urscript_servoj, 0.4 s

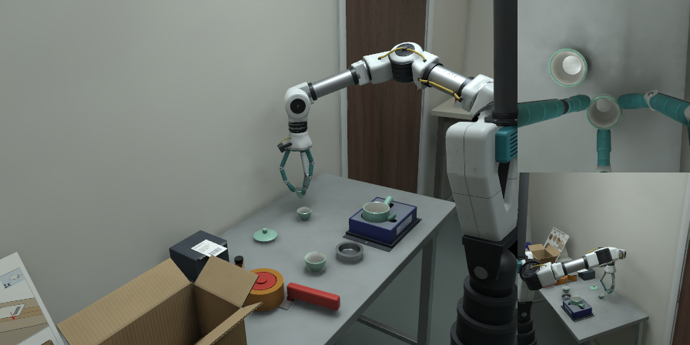R joints 115 14 -120 71 -64 73 -105, 624 11 881, 1 0 -100, 89 -45 0, 33, tips 0 -22 199, 20 12 199, -20 11 199. Torso joints 270. Base. Camera -366 1023 1529, 71 -60 -38, -67 -74 -8
servoj([1.9996, 0.2491, -2.0922, 1.2447, -1.1249, 1.2740, -1.8262])
rq_move(207)
set_thumb([0.000, -0.022, 0.199])
set_index([0.020, 0.012, 0.199])
set_middle([-0.020, 0.011, 0.199])
set_torso([0.270])
set_base([0.000, 0.000, 0.0000])

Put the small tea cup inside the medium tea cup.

servoj([2.0459, 0.2289, -2.1119, 1.3932, -1.1113, 1.2150, -1.5585])
rq_move(230)
set_thumb([0.000, -0.014, 0.197])
set_index([0.012, 0.006, 0.196])
set_middle([-0.011, 0.006, 0.196])
set_torso([0.269])
set_base([0.000, 0.000, -0.0001])
